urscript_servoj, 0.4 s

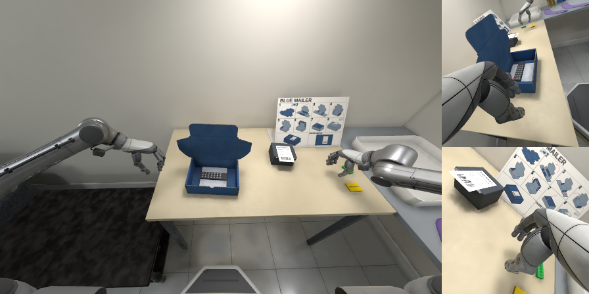R joints 33 93 -69 105 54 -17 41, 563 -552 89, 2 1 -100, 99 15 2, 53, tips 13 16 134, 25 86 136, 6 86 136, -12 86 131. L joints 28 72 -27 122 101 -65 -14, 495 274 179, -23 -12 -97, -46 89 0, 29, tips 15 -28 134, 25 -73 135, 7 -73 135, -11 -74 132. Torso joints 765. Base. Head 0 45. Camera 135 -1 667, 71 0 -71, 0 -100 0
servoj([0.5824, 1.6146, -1.2122, 1.8289, 0.9462, -0.3047, 0.7151]) # right
rq_move(125) # right
set_thumb([0.013, 0.016, 0.134]) # right
set_index([0.025, 0.086, 0.136]) # right
set_middle([0.006, 0.086, 0.136]) # right
set_ring([-0.012, 0.086, 0.131]) # right
servoj([0.4822, 1.2509, -0.4719, 2.1352, 1.7620, -1.1411, -0.2401]) # left
rq_move(184) # left
set_thumb([0.015, -0.028, 0.134]) # left
set_index([0.025, -0.073, 0.135]) # left
set_middle([0.007, -0.073, 0.135]) # left
set_ring([-0.011, -0.074, 0.132]) # left
set_torso([0.765])
set_base([0.000, 0.000, 0.0000])
set_head([-0.0003, 0.7848])

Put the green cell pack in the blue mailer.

servoj([0.7311, 1.5253, -1.2075, 1.4509, 1.8960, -0.4138, -0.3134]) # right
set_thumb([0.013, 0.017, 0.134]) # right
set_index([0.025, 0.085, 0.136]) # right
set_middle([0.006, 0.086, 0.135]) # right
set_ring([-0.012, 0.085, 0.131]) # right
servoj([0.4857, 1.2544, -0.4685, 2.1384, 1.7674, -1.1437, -0.2358]) # left
set_index([0.025, -0.072, 0.135]) # left
set_torso([0.762])
set_base([0.000, 0.000, -0.0002])
